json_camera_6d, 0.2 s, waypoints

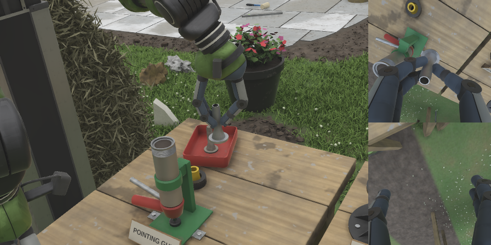R -197 201 540, 15 89 42, 60 25 -76, 126, tips 0 -75 146, 12 74 147, -12 74 147. L 66 -9 808, 1 86 50, 97 10 -20, 4, tips 0 11 145, 12 -11 146, -12 -8 146. Camera 640, -11 -87 -48
{"right": {"position": [-0.197, 0.201, 0.540], "rotation": [0.786, -0.369, 0.497, 0.599, 0.253, -0.759], "gripper": 0.126, "thumb": [0.000, -0.075, 0.146], "index": [0.012, 0.074, 0.147], "middle": [-0.012, 0.074, 0.147]}, "left": {"position": [0.066, -0.009, 0.808], "rotation": [0.226, -0.494, 0.839, 0.974, 0.103, -0.202], "gripper": 0.004, "thumb": [0.000, 0.011, 0.145], "index": [0.012, -0.011, 0.146], "middle": [-0.012, -0.008, 0.146]}}

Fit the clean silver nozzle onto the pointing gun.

{"right": {"position": [-0.196, 0.202, 0.540], "rotation": [0.786, -0.368, 0.498, 0.599, 0.253, -0.760], "gripper": 0.126, "thumb": [0.000, -0.075, 0.146], "index": [0.012, 0.074, 0.147], "middle": [-0.012, 0.074, 0.147]}, "left": {"position": [0.041, -0.036, 0.803], "rotation": [0.206, -0.497, 0.843, 0.979, 0.099, -0.181], "gripper": 0.000, "thumb": [0.000, -0.001, 0.140], "index": [0.012, 0.001, 0.141], "middle": [-0.012, 0.001, 0.142]}}
